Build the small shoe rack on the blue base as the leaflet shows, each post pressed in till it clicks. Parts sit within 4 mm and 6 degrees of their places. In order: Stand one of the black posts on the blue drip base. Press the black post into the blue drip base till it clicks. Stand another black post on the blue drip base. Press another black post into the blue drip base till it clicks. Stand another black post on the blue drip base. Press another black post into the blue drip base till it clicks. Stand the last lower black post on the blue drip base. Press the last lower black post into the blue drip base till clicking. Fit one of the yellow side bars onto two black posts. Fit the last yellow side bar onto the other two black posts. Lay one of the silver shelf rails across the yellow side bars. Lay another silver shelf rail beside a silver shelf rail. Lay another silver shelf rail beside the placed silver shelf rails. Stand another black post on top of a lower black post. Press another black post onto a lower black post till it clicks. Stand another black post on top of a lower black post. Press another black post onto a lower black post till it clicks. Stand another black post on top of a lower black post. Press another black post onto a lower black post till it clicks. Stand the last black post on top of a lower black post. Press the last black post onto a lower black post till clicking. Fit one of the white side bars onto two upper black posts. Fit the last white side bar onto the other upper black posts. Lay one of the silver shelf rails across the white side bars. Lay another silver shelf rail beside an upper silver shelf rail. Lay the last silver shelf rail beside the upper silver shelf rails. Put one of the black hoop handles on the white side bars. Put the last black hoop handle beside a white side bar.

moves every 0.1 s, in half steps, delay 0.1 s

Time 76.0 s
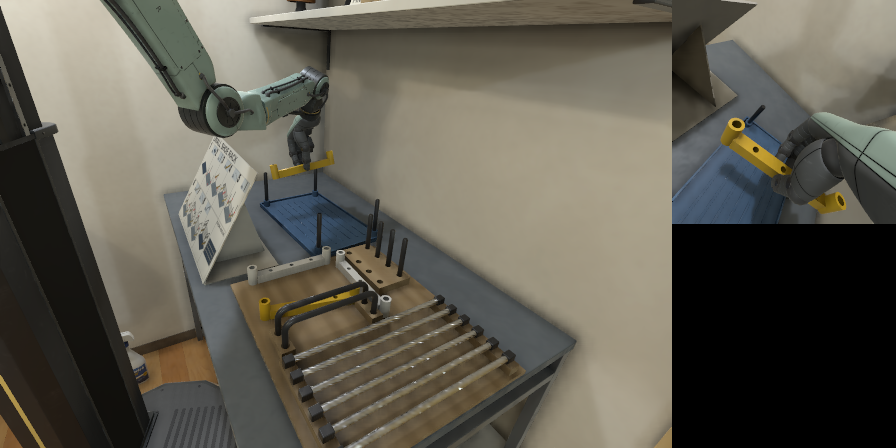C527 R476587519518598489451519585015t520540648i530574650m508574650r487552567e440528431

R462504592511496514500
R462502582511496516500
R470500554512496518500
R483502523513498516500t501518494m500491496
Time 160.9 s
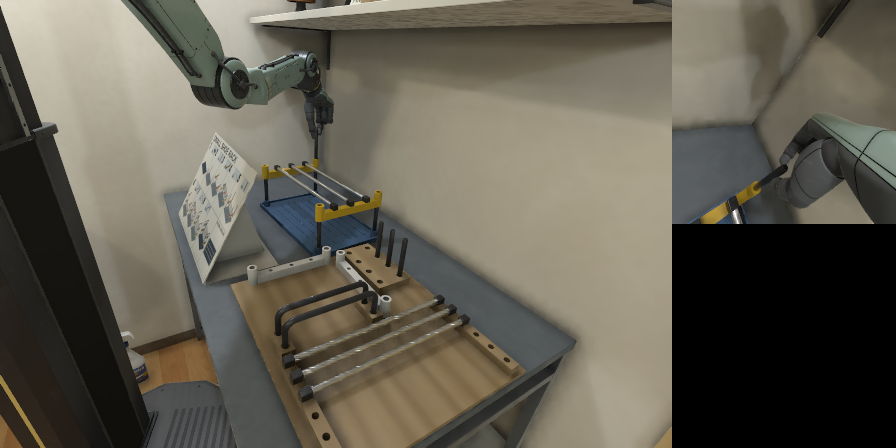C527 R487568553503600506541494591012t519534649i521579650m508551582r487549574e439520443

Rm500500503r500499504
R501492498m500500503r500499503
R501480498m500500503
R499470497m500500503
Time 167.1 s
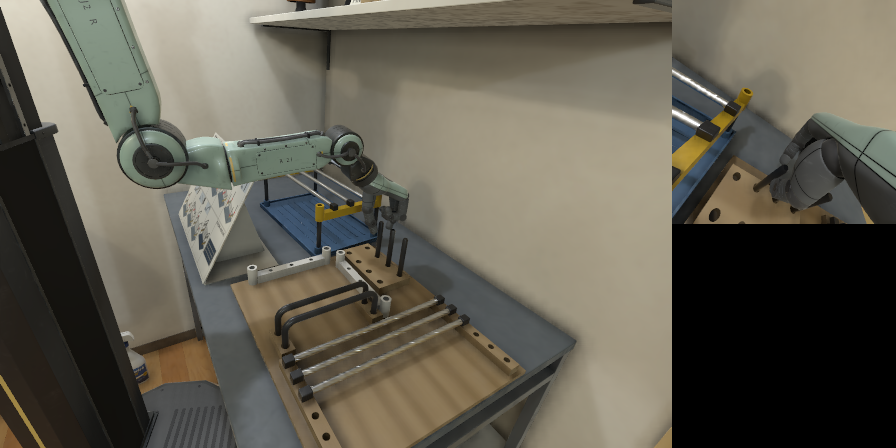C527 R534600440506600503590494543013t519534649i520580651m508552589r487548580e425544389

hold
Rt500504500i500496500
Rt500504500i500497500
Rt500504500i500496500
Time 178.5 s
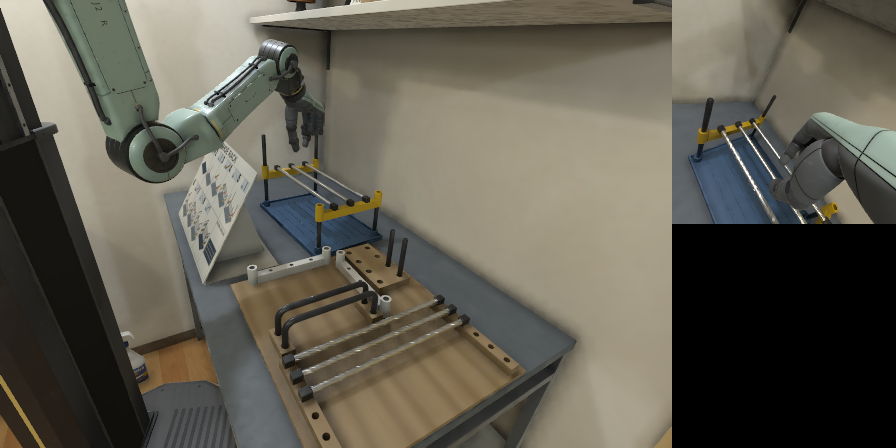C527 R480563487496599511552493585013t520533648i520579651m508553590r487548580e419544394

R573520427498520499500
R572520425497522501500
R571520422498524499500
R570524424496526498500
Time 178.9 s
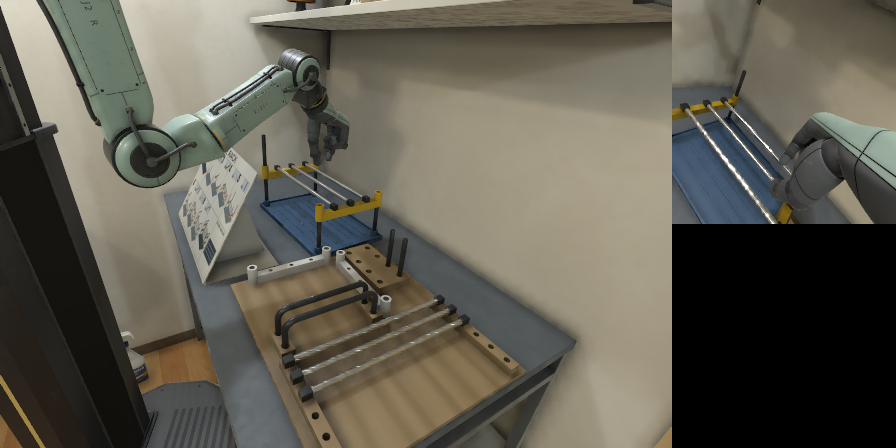C527 R496567471497599510564494576013t520533648i520579651m508553590r487548580e419544390

R566528424494528498500
R567532427494530498500
R569536427494528498500
R571540433495524496500
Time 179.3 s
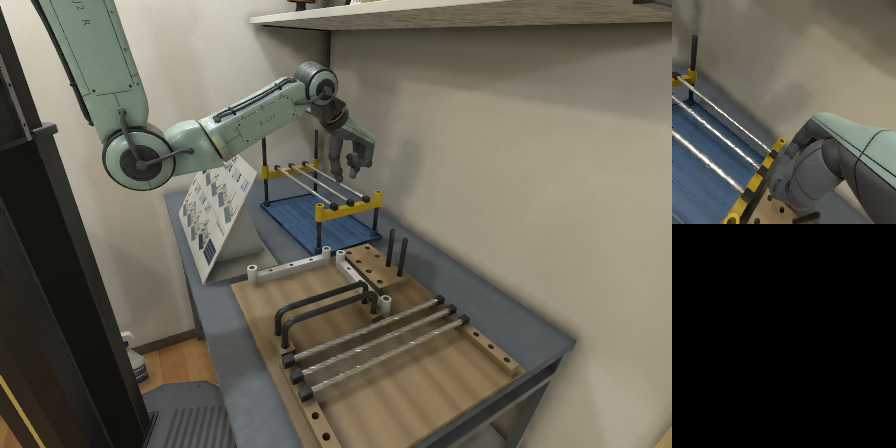C527 R512573454499600509579495562013t520533648i520579651m508553590r487548580e419544388

R574542436495522496500
R575542439495522496500
R571542442495522496500
R561542450493520495500
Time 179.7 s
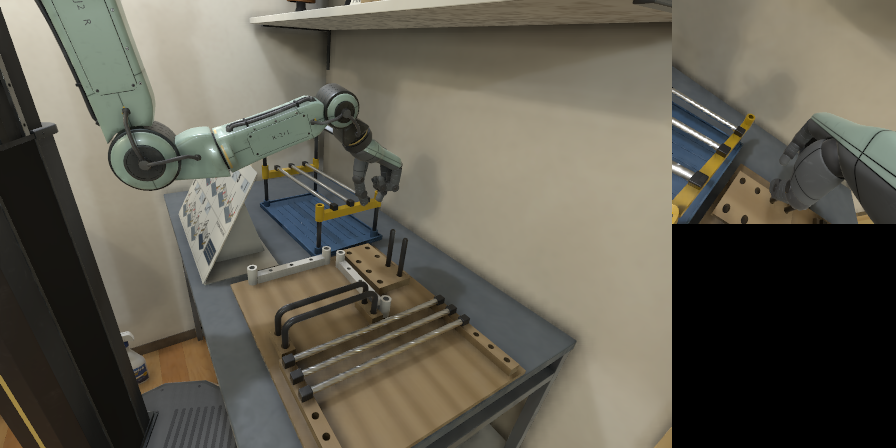C527 R528582439502600506588496547013t520533648i520579651m508553590r487548580e423544388

R547540462493516495500
R530536476495512496500
R515532491
R504530500499502497500
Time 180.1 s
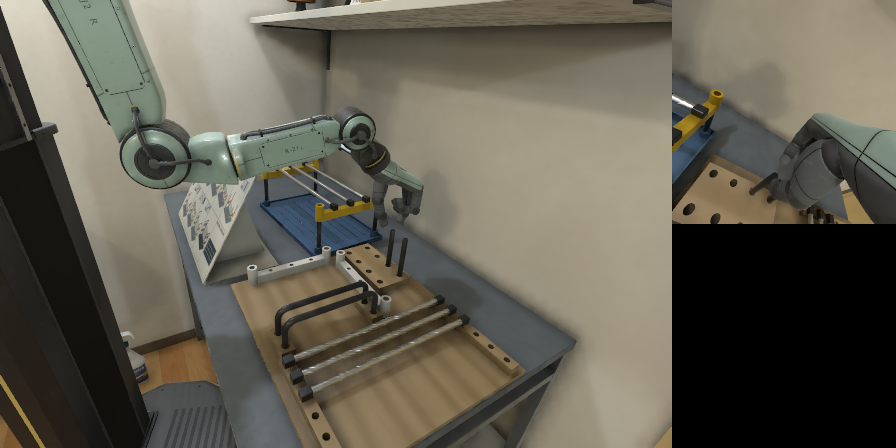C527 R539592430504600502593495536013t520533648i520579651m508553590r487548580e428543388

R499528502
R499528502
R500526500
R500520500
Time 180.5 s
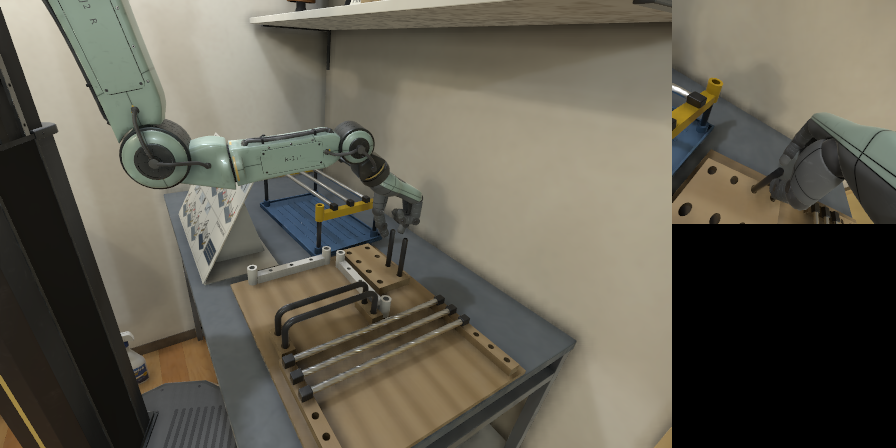C527 R539598430505600502593494535013t520533648i520579651m508553590r487548580e427543388

hold
hold
hold
Rt500502501i501495500
Rt500504501i501493500
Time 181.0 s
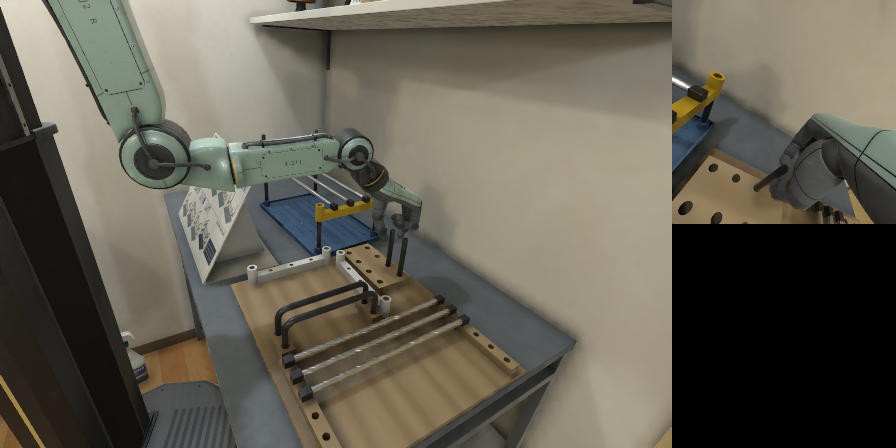C527 R539600430505600502593494535013t520533648i520579651m508553590r487548580e427543388

Rt500504500
Rt500506500i501493500
Rt500506500i501494500
Ri501493500
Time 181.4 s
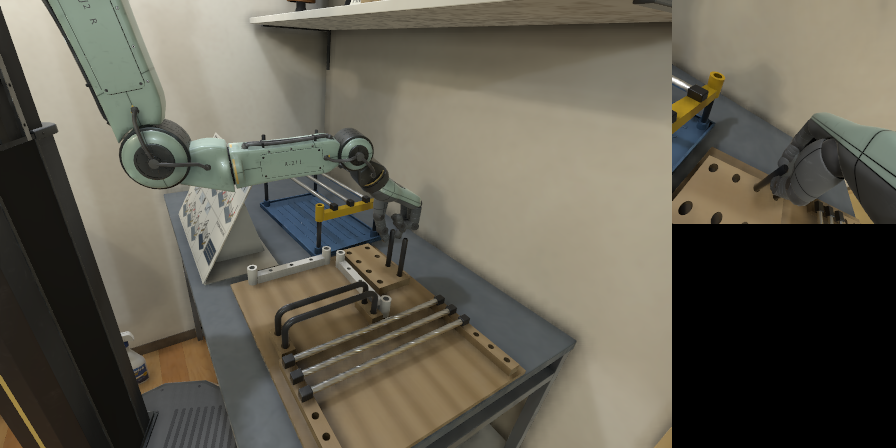C527 R539600430505600502593494535005t520538649i521572651m508552590r487548580e427543388

Rt500501499i500497499
Rt500506498i501493497m500500499r500500499
Rt501512496i502489495m500499496r500500496
Rt501516495i502486495
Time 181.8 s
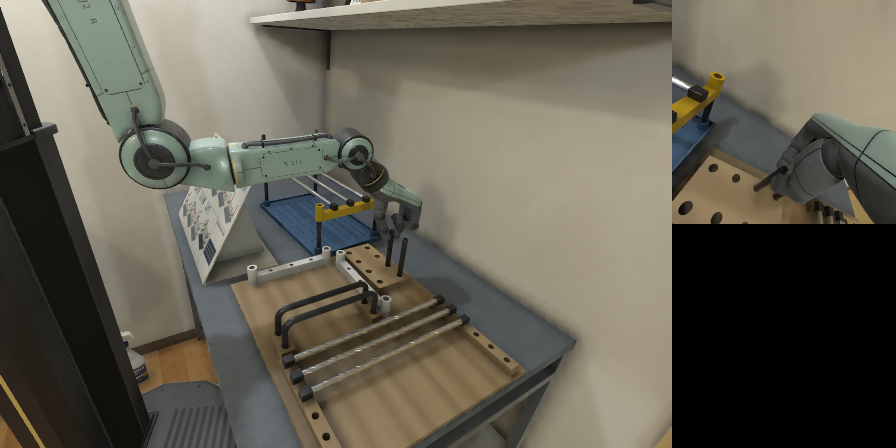C527 R539600430505600502593494535002t519539649i522568650m508552590r487548580e427543388

R500494500t502515495m500500496r500500496
R500482500m500500496r500500497
R500474500t503513496m500500496r500500497
R500472500m500500496r500500497
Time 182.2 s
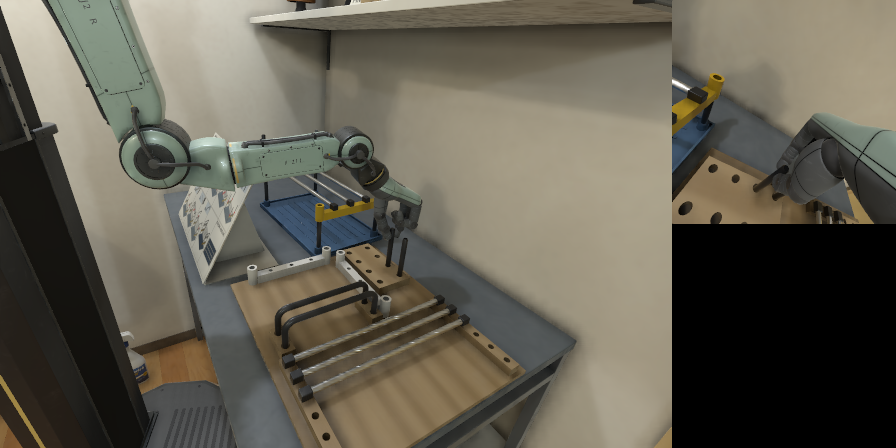C527 R539599430505600502593494535000t518541648i522567650m508552585r487549575e427543388

R499470502m500500496r500501497
R498464504503500499500
R496456514506498496500m500500496r500501497
R492444527507494494500
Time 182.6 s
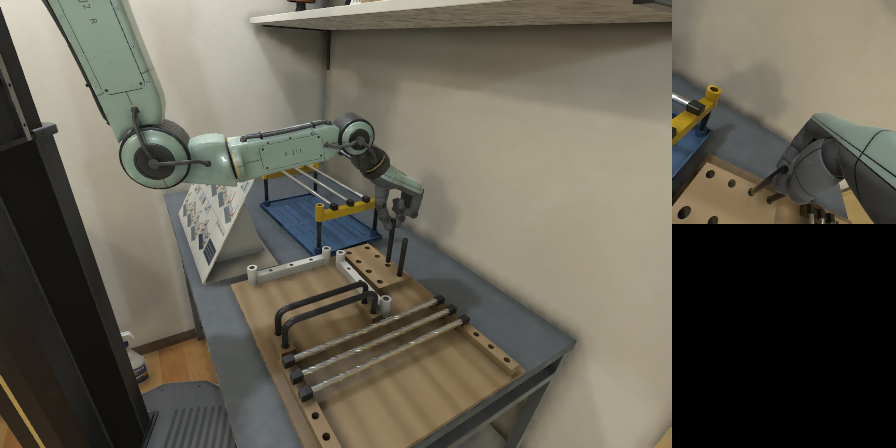C527 R539592430506600503593493535000t519541648i522567650m508552580r487549571e427543388

R486434542506492496500
R483428554506490496500t503514496m500501498r500501498
R481426564505490498500
R482426566503488499500
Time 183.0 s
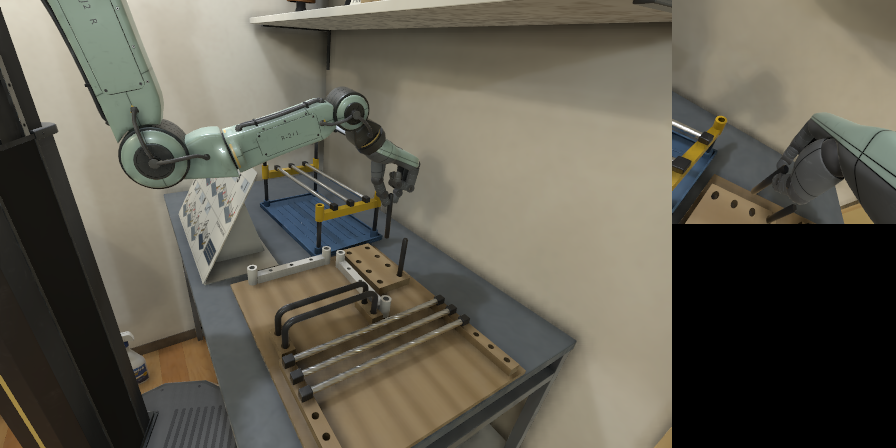C527 R536578439510599508591488540000t519541648i522567650m508553577r487550569e426543389

R483432573500488500500
R485442581499486502500
R490458587497486503500
R499474591494486504500
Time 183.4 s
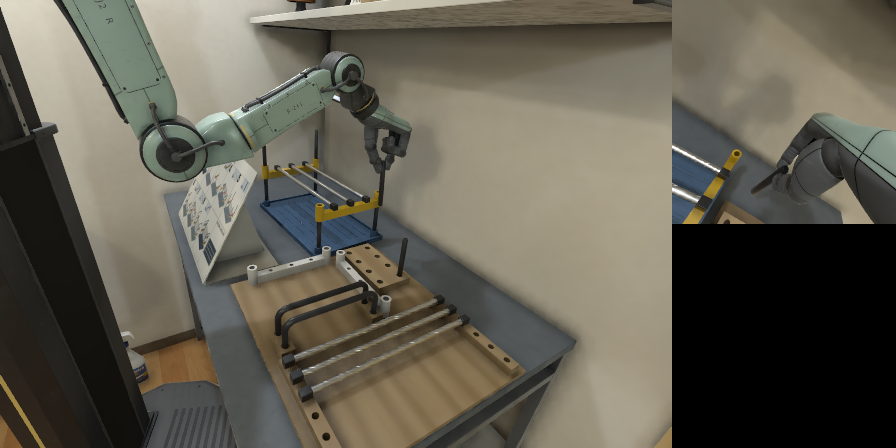C527 R532562458509599509586488549000t519541648i522567650m508553576r487551567e434541397

R508488586493484506500t504514496m500501500r500501500
R517498571494486504500
R520508548497490503500
R517512525497494501500
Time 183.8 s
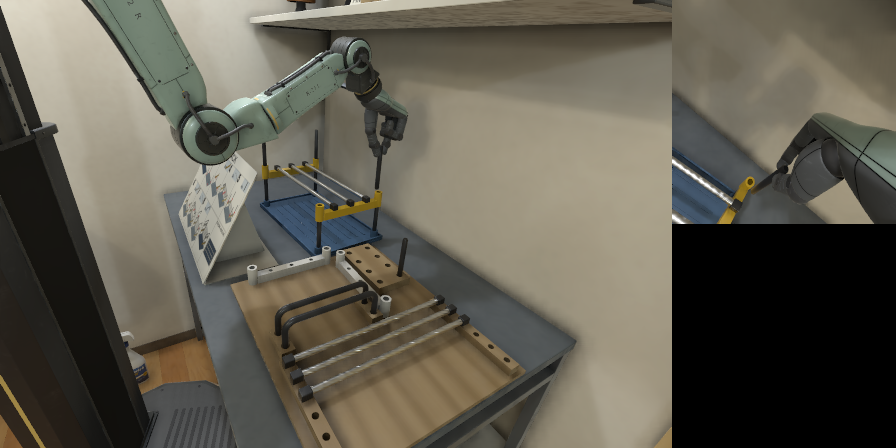C527 R534560474506600504581493558000t519541648i522567650m508554576r487551567e443537405

R509510508
hold
hold
hold
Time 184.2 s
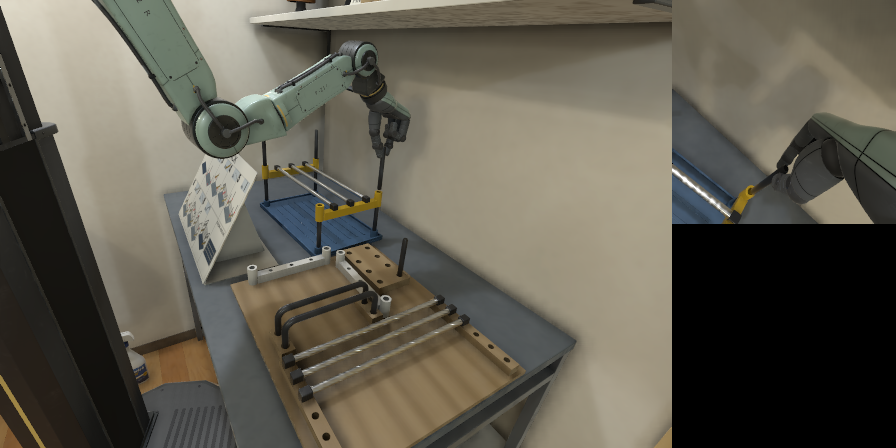C527 R536562477505600503580494560001t519541648i522567650m508554576r487552567e445536407

hold
R502502501
R500504504
R498506504
